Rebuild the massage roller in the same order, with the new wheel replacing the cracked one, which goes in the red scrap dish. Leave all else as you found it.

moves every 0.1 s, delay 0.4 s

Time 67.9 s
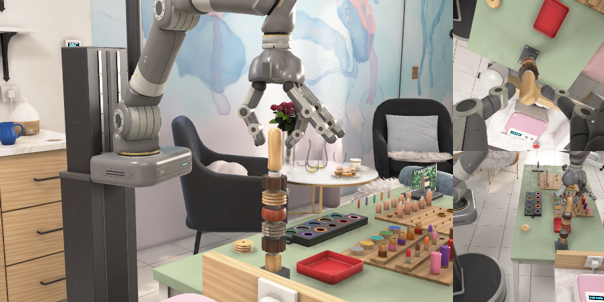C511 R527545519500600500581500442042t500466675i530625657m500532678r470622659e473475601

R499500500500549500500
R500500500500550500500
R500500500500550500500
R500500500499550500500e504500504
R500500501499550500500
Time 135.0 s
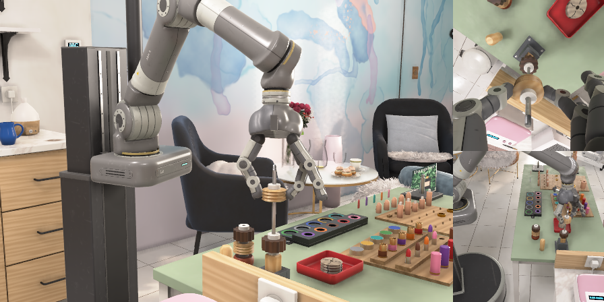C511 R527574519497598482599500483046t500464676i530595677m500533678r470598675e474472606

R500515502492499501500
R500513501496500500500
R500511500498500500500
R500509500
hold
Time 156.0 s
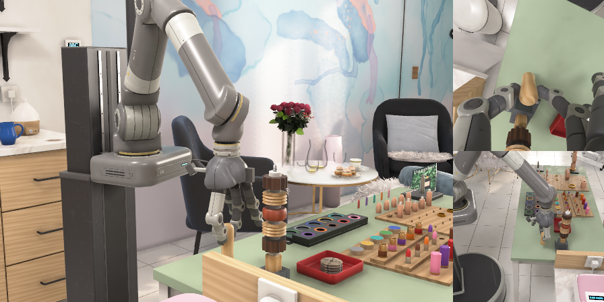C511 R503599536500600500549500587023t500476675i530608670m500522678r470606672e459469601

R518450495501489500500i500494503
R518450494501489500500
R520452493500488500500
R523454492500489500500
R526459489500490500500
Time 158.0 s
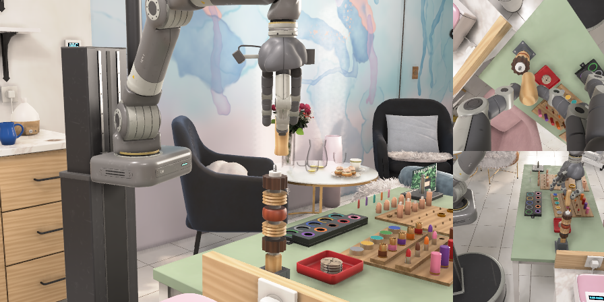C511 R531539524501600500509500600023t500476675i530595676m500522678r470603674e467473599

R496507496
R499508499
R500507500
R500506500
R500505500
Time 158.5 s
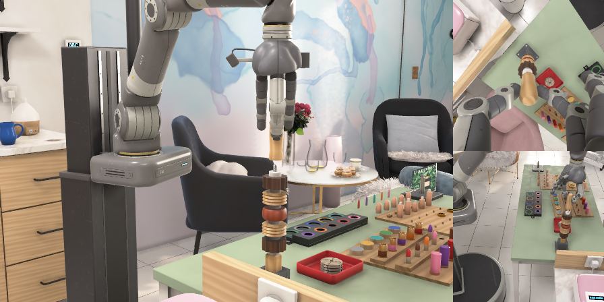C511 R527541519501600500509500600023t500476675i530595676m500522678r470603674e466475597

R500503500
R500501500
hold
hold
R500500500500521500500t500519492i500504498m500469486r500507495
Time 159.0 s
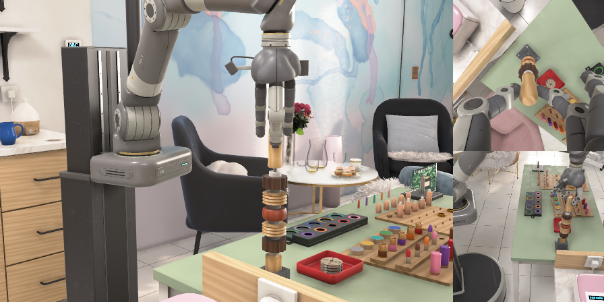C511 R527545519501600500509500600023t500476675i530595676m500522678r470603674e466475597

R500501500500542500500t500531485m500453473r500508495
R501501500500549500500t500536481i500502499m500448466r500507496
R501500500500550501500i500499500m500448467r500505497
R500500500500552501500i500498501r500501499
R500500500500552500500i500498501
R500500500500551500500
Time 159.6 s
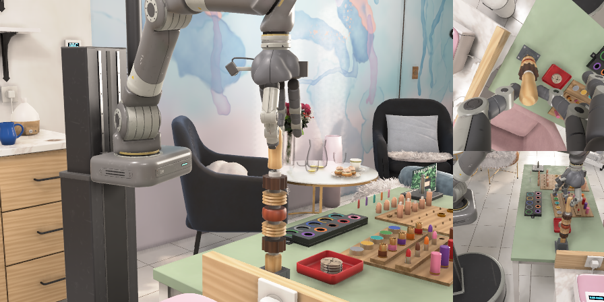C511 R527545519501600500548500588021t500477675i530598675m500521677r470605672e468474598

R500500499500551500500r500497502
R500500500500551501500i500499500r500496503
R500500500500551501500
R500500499499551500500r500499500
R500500500500551500500r500503498
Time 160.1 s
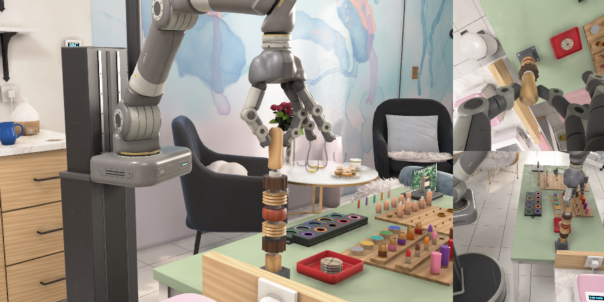C511 R527545519500600500598500519021t500477675i530596676m500521677r470608670e471475600

R499500501500551500500
R500500500500552501500
R499500500500552500500
R500500500500551500500
R499500500501551500500
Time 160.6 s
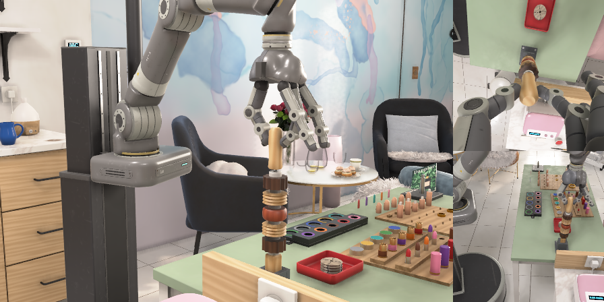C511 R527545518500600500570500429021t500477675i530595676m500521677r470603674e475475602

R500500500501551500500
R500500500500552500500
R500500501500552500500
R499500501500551500500
R499500500500551500500
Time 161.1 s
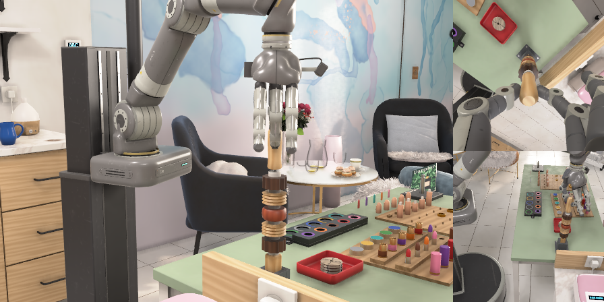C511 R527545518500600500479500402021t500477675i530595676m500521677r470606672e480476605

R500500500500551500500
R500500501500551500500
R500500501500551500500
R500500500500552500500
R500500500500552500500
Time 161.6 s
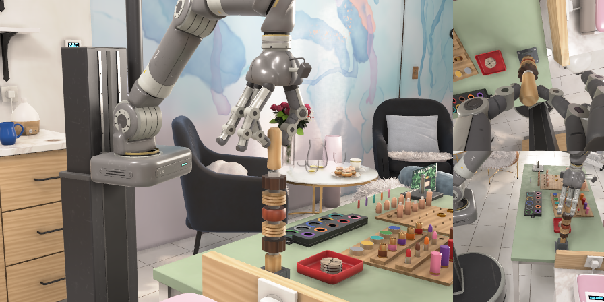C511 R527545518500600500407500464021t500477675i530595676m500521677r470606672e485477608

R500500500500551500500
R500500501500551500500
R501500500500551500500
R501500500500551500500
R500500500499549500500
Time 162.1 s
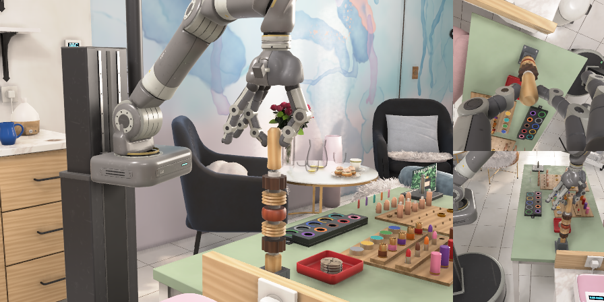C511 R527545519500600500419500558021t500477675i530595676m500521677r470606672e491480610

R500500500499532500500
hold
R500500500500501500500
hold
R500500500500501500500t500529486m500456475r500501499
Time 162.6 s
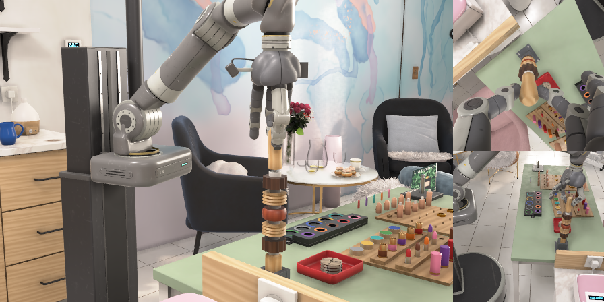C511 R527545519501600500508500600021t500477675i530595676m500521677r470606672e499485613

R499500500500502500500t500512496m500481493r500501500e505504501
R499500500500503500500t500499500m500500501e507506502
Rt500498500m500502500r500502499
Rt500497500m500503500
Rt500497500m500503500r500499501
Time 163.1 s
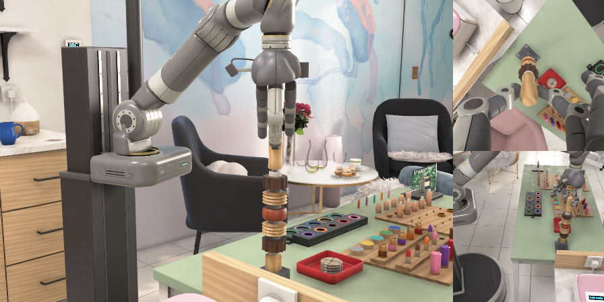C511 R527545519501600500514500599021t500477675i530595676m500522677r470605672e500486613

R500500500500498500500t500492500i500513493m500507500r500508495
R500500500500481500500t500492500i500520489r500513491
R500500500500460500500t500494501
R499499500499450500500i500515490r500506495
R499499499499448500500i500512491r500508493
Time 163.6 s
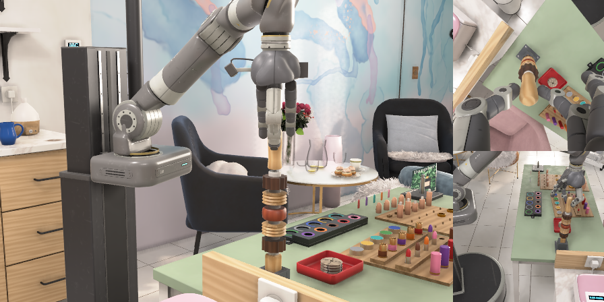C511 R527546519501600500515500599029t500473675i530595676m500525678r470606671e501487613

R500500500500448500500i500510492
R500500499500449500500r500506495
R500499499500449500500
R500499500500449500500
R500500500500449500500
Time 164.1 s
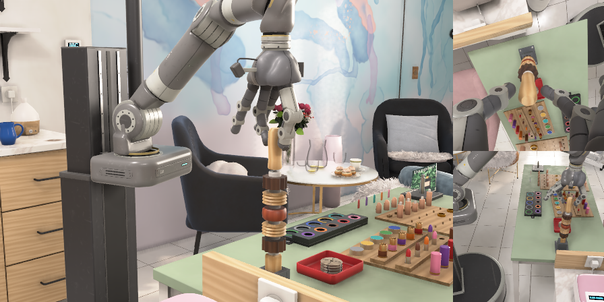C511 R527545519500600500448500585042t500466676i530618662m500531678r470619662e495482612

R500500500500449500500
R500500500500448499500
R500500500500448499500
R500500500500449500500
R500499500500449500500
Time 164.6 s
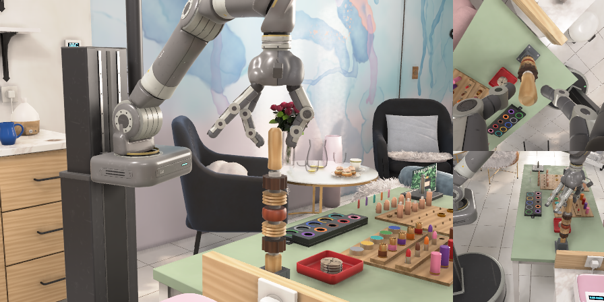C511 R527546518500600500400500503042t500466676i530624657m500531678r470625657e488479609

R500500500500449500500
R500500500500449500500
R501500500500448500500
R501499500500448500500
R500500500500449500500
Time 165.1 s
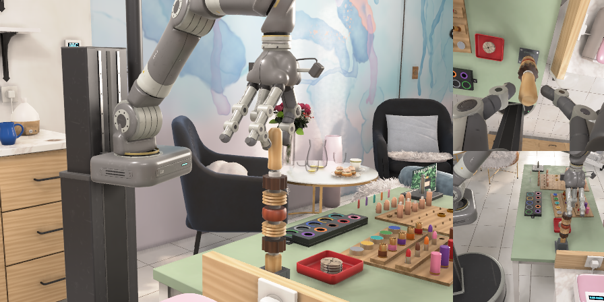C511 R527545518500600500443500418042t500466676i530624657m500531678r470625657e482476606

R500500500500449500500
R500500500500448500500
R500500500500449500500
R500500501500449500500
R500500501500448500500
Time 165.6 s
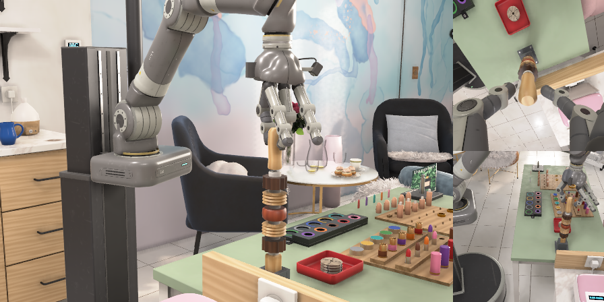C511 R527545518500600500538500407042t500466676i530624657m500531678r470625657e477475604

R500500500500448500500
R500500500500449500500
R500500500500449500500
R500499501500449500500
R499499500500450500500
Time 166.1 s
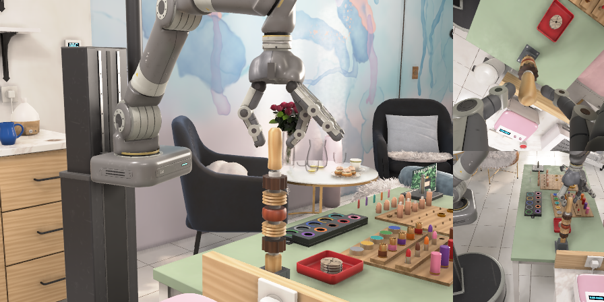C511 R527546519500600500600500491042t500466676i530624657m500531678r470625657e472474601

R499500500500450500500
R500501500500451500500
R500500500500452500500
R500500501500466500500
R500500500500486500500
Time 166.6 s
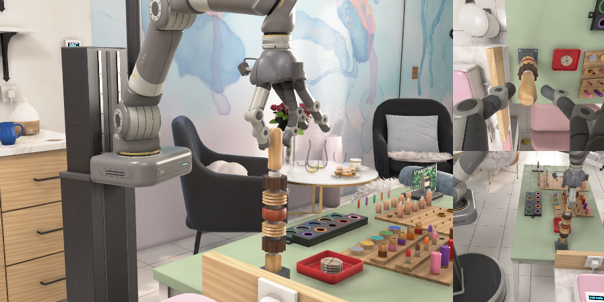C511 R527545519500600500570500572042t500466676i530624657m500531678r470625657e469474599

hold
hold
Rt500502500m500499500
Rt500511500m500490500
Rt500506498i500499501m500492498r500499501
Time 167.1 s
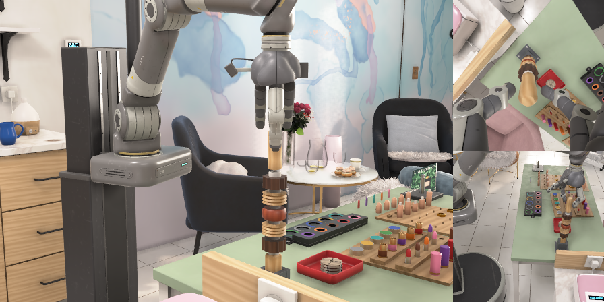C511 R527545519500600500508500600042t500466676i530624657m500531678r470625657e466475597

Rt500501500i500501500m500499500r500499500
Rt500505500m500496500r500500499
Rt500504501m500497501r500501499
hold
Rt500503499m500496499
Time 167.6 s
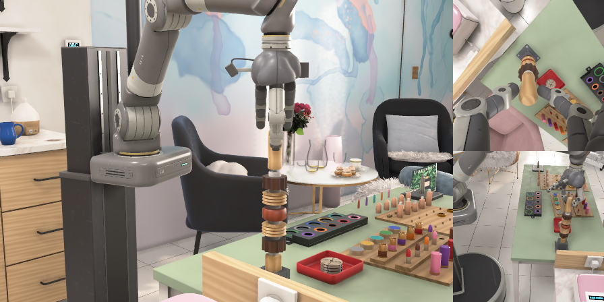C511 R527545519500600500508500600028t500472675i530624658m500524677r470625657e467475597

Rt500518493i500498502m500473488r500495505
Rt500531485i500494505m500454474r500493506
Rt500536481i500491508m500449467r500493506
R500499500500515500500t500536481i500491507m500449468r500492506
R500499500500535500500t500535482i500492506r500492506
R500499500500547500500t500535482i500493505r500492506
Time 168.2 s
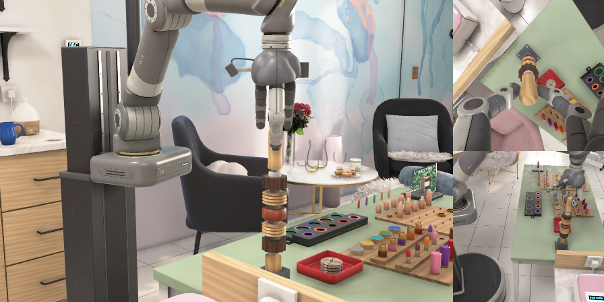C511 R527546519500600500509500600022t500476676i530623659m500522677r470623658e467475597

R500499500500551501500r500492505
R500499500500551501500r500492505
R500499500499551500500i500501499r500492505
R500499500499552500500r500492505
R500499500500552500500r500493504
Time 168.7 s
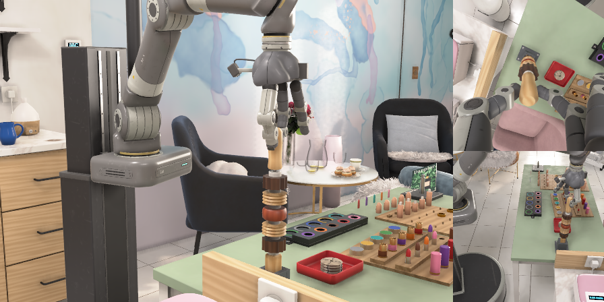C511 R527546519501600501551499586021t500477675i530609670m500521677r470613667e468475598

R500499500500551500500
R500499500500551501500
R500499500500551501500
R499499500500551500500r500498501
R499499500500551500500
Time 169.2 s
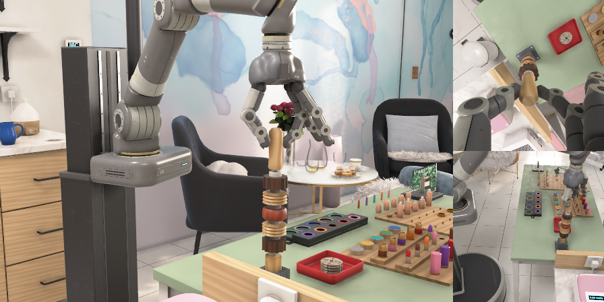C511 R527546518500600500600500495021t500477675i530603673m500521677r470600674e473475601

R499499500500551500500
R500499500500552500500
R499499501500552500500
R500499501500552500500
R500499500501551500500
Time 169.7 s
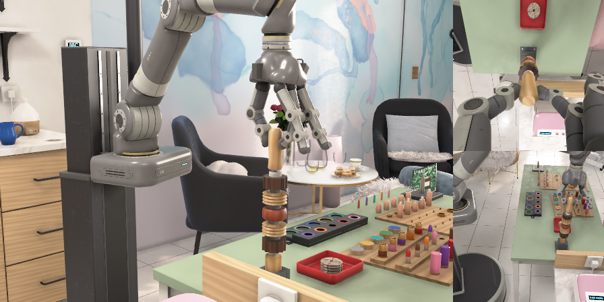C511 R527546518500600500551500414021t500477675i530603673m500521677r470598675e477475603

R500499500501551500500
R499499500500551500500
R499499501500552500500
R500499501500552500500
R500499501500551500500
